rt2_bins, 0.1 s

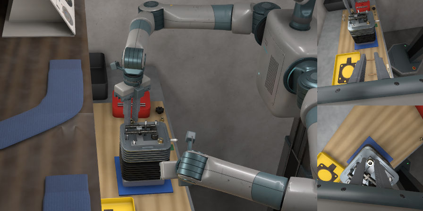R 587 -56 237, 0 0 -100, -83 -56 0, 25. L 502 323 326, 0 -71 -71, -100 0 0, 24. Base. Camera 796 1455 1394, -16 -80 -58, -99 15 6

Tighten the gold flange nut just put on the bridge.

0 128 128 128 128 128 170 205 128 128 128 128 128 128 207 128 128 128
